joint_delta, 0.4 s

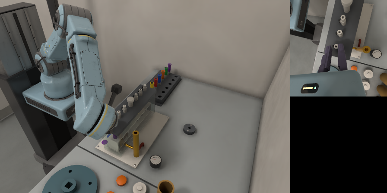R joints 14 47 -28 78 -8 130 -26, 537 -168 994, -27 66 -71, 93 37 -1, 17. Torso joints 491. Camera 857 -538 1464, -38 69 -62, 88 48 0

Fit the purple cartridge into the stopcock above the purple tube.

R525500527455460539481500
